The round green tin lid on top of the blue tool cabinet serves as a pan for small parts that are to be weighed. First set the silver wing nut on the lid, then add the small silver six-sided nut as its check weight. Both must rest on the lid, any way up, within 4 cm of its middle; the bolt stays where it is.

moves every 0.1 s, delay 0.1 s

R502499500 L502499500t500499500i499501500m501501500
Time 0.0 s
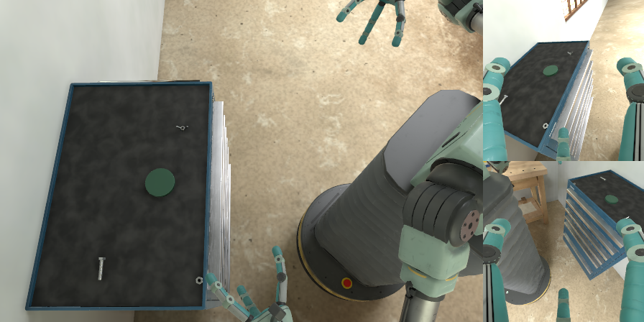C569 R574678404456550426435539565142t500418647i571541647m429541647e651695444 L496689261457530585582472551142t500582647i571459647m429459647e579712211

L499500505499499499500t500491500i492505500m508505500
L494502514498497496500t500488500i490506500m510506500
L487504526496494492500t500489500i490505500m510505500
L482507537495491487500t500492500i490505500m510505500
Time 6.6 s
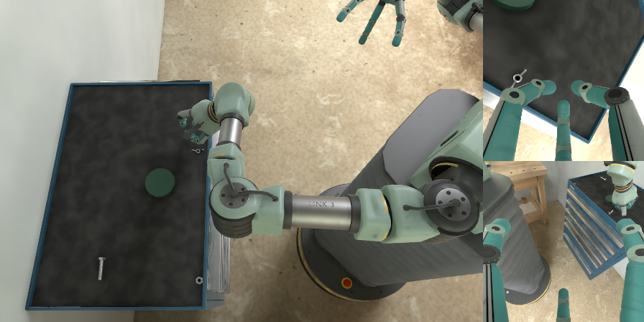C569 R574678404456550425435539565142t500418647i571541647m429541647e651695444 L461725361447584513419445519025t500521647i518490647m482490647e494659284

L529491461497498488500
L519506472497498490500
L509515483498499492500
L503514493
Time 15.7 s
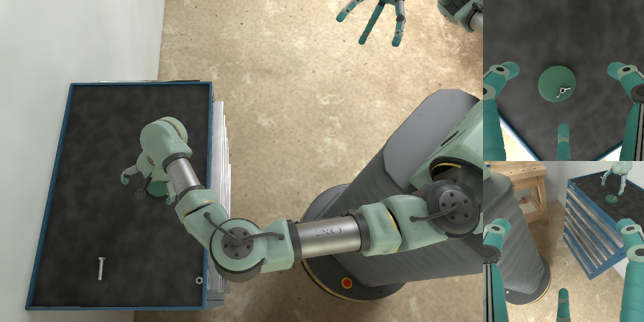C569 R573678404456550426435539565142t500418647i571541647m429541647e652695444 L437721322469595495406469484123t500569647i561465646m439465647e495655267

L518502460503486486500t500496500i489506500m510506500
L519502457503484484500t500496500i490506500m510506500
L519501456503484483500t500494500i490506500m510506500
L519501455502483483500t500492500i489506500m510506500
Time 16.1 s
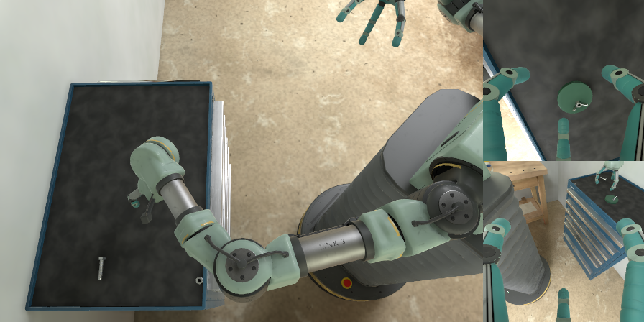C569 R574678404456550426435539565142t500418647i571541647m429541647e652695444 L444722307488599495407487465097t500561647i547473647m453473647e498656257

L519501455501483483500t500491500i490506498m510506499
L520501455500483483500t500491500i490506493m510506494
L520502455499483483500t500492500i490506489m510506490
L520502454499483483500t500492500i489506489m511506488
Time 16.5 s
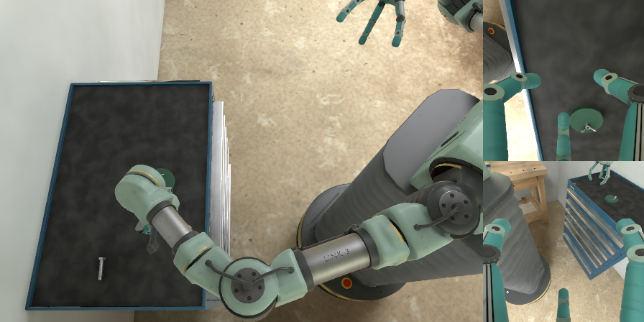C569 R573678404456550426435539565142t500418647i571541647m429541647e652695444 L450723292509600496415505448068t500550647i533481640m466481641e500656250

L520503455498483483500t500489494i490506493m510505492
L520504455497483482500t500488490i490505497m510505496
L520507456496484482500t500488488
L520510456495484482500t500488491i496502499m504503499
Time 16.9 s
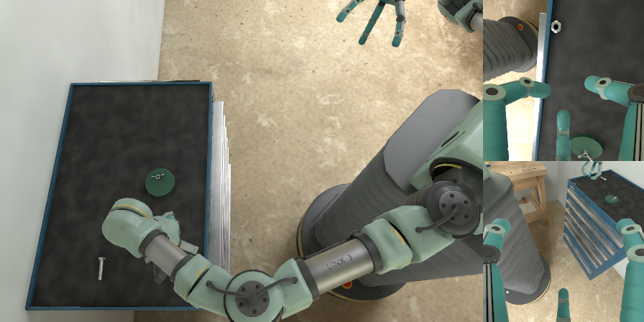C569 R573678404456550426435539565142t500418647i571541647m429541647e652695444 L457725277530595497429520432041t500535637i521488633m478487633e502658246

L520514458494485483500t500491495
L519517462493485484500t500493499
L517521469494487486500t500495500
L515523477494489488500t500506503i497502499m503502499
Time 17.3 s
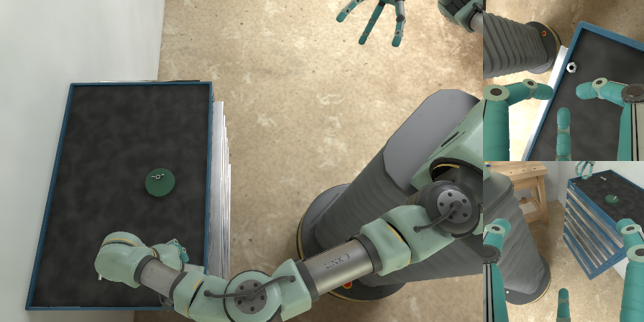C569 R573678404456550426435539565142t500418647i571541647m429541647e652695444 L463730265546589497445526421032t500525633i520488633m479488633e502660246

L512523485496493492500t500498500i500501500m501500500
L509520492i501500500
L506513496499499498500
hold
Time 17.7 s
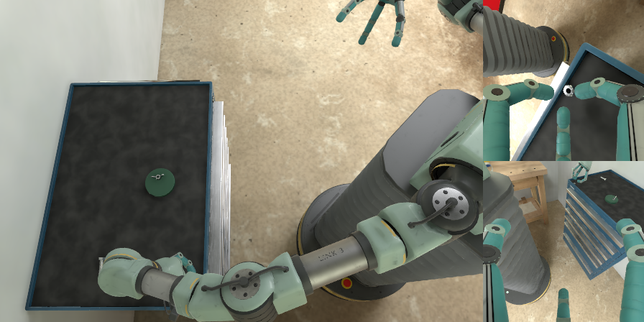C569 R573678404456550426435539565142t500418647i571541647m429541647e652695444 L466738260554584497454527416029t500523633i520489632m481489632e501665250

Lm499500500
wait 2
L503499501t500502500i502499500m498499500
L505499501500499501500
L508499502i501499500
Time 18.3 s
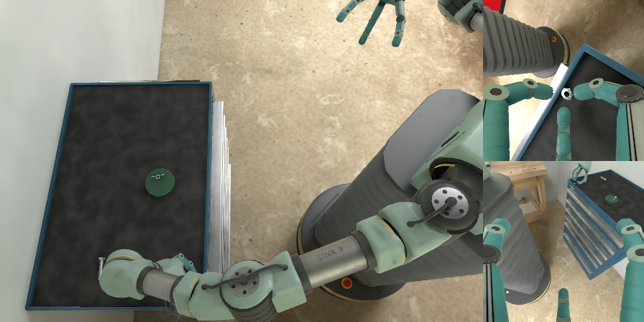C569 R573678404456550426435539565142t500418647i571541647m429541647e652695444 L466739260555584497454527415032t500524633i521488632m479488632e501666250

L509499501500498501500
L509500501500498500500
L508501501500498500500
L507503501
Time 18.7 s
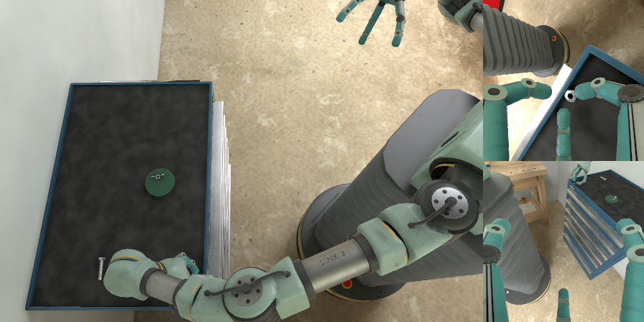C569 R574678404456550426435539565142t500418647i571541647m429541647e652695444 L469739261554584498456527415034t500525633i522488632m478488633e502665247

L505504501
L504505501
L503505500
L503505500
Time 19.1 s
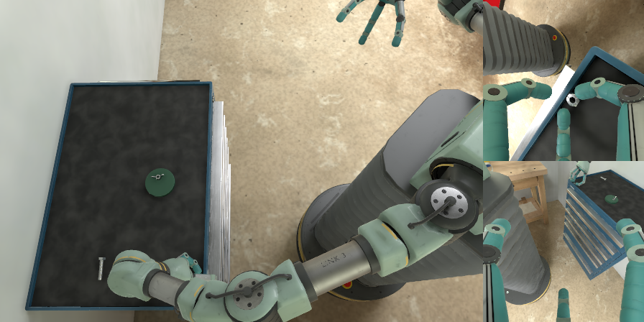C569 R573678404456550426435539565142t500418647i571541647m429541647e652695444 L470741261554584499456527414034t500525633i522488632m478488633e502666246

L502505500
L502498500
Lt500501500
hold
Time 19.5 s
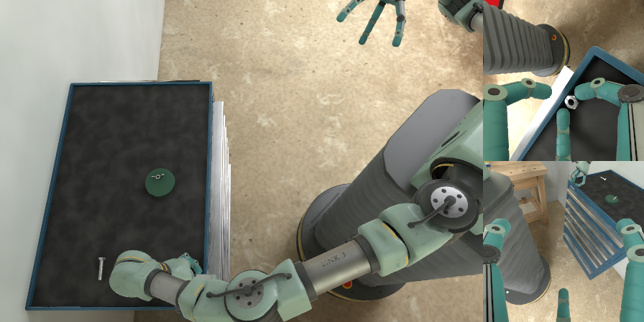C569 R574678404456550426435539565142t500418647i571541647m429541647e652695444 L470742261554584499456527414033t500524633i522488632m479488632e502666247

hold
hold
hold
Lt500500501i499500500m501500500
L502499501t500495500i496502500m504502500
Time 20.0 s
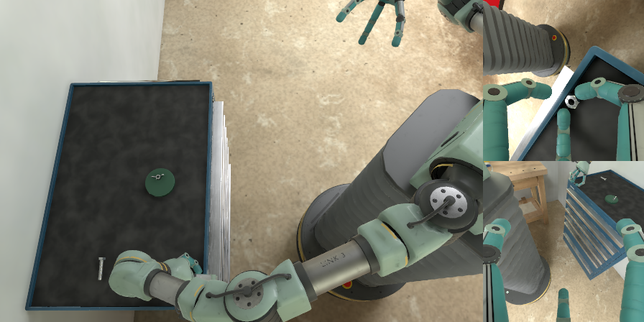C569 R573678404456550426435539565142t500418647i571541647m429541647e652695444 L470742261554584499456527414034t500525633i521488632m479488632e502666246

Lt500495500
Lt500496500i496503500m504502500
L502499500t500497500i496503500m504502500
Lt500497500i496502500m504502500
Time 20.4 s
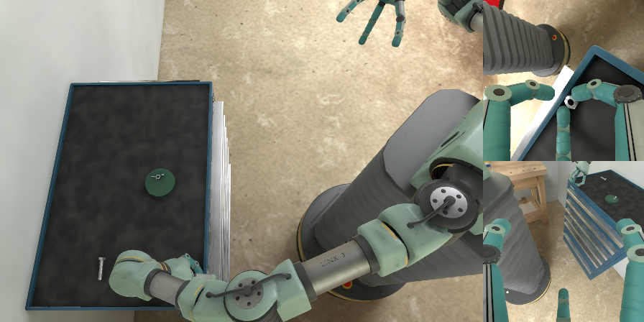C569 R573678404456550426435539565142t500418647i571541647m429541647e652695444 L470742261554584499456527414023t500519633i517491633m483490632e502666247

Lt500497500i496502500m504502500
Lt500496500i496502500m500501500
Lt500501500i496502500
Li496503500
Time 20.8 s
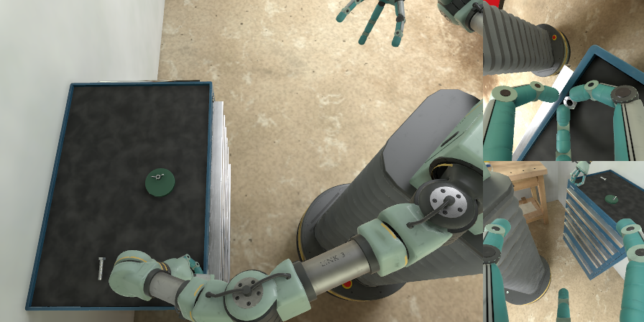C569 R573678404456550426435539565142t500418647i571541647m429541647e652695444 L470742261554584499456527414017t500517633i512493633m484491633e502666247

Li496503500
Li496503500
Li495502500
Li495502500
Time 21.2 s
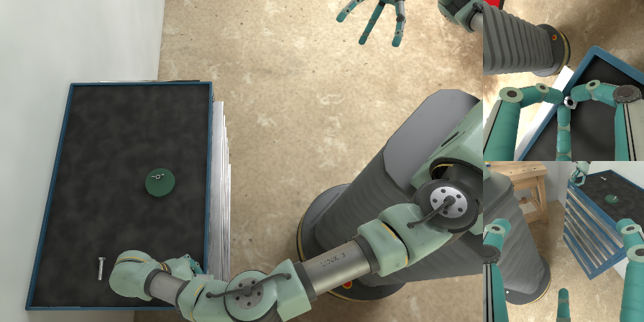C569 R574678404456550426435539565142t500418647i571541647m429541647e652695444 L470742261554584499456527414015t500519633i508496633m484491633e502667247

Lt500498499i498501499m502501499
Lt500495498i496502496m505502497
hold
Lt500497499i498501499m504501499
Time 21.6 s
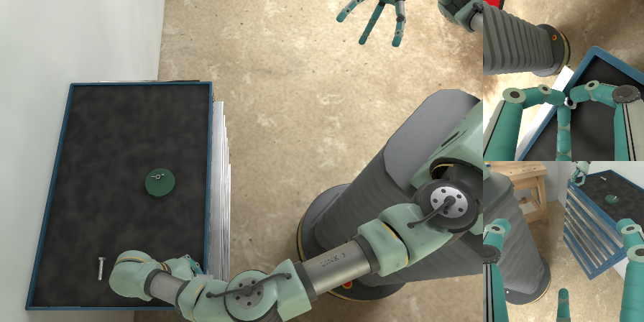C569 R573678404456550426435539565142t500418647i571541647m429541647e652695444 L470742261554584499456527414010t500517632i504498630m485491632e502667247

L501496501t500498499m503502499
L501491501
L499485503500497500500
L496480505500494500500
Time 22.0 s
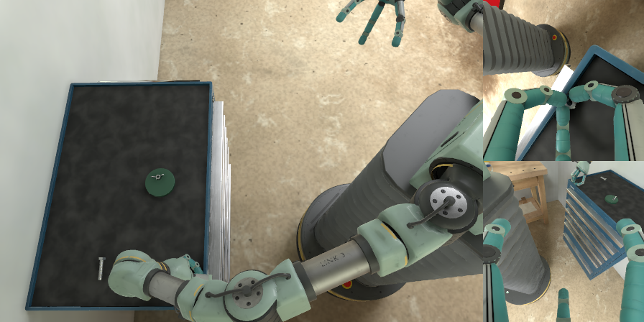C569 R573678404456550426435539565142t500418647i571541647m429541647e652695444 L469741261554584499456527414010t500517633i504498631m486491632e502666247

L493479511500489500500
L489479518500484500500
L486481525500480500500
L483483530500477500500
